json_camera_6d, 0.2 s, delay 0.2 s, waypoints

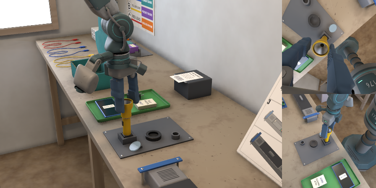R -61 40 1046, 2 91 41, -62 33 -71, 52. Camera 590, -2 -91 -41
{"arm": {"position": [-0.061, 0.040, 1.046], "rotation": [0.781, 0.240, -0.576, -0.624, 0.327, -0.710], "gripper": 0.052}}

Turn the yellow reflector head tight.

{"arm": {"position": [-0.061, 0.041, 1.045], "rotation": [0.780, 0.236, -0.579, -0.625, 0.329, -0.708], "gripper": 0.039}}
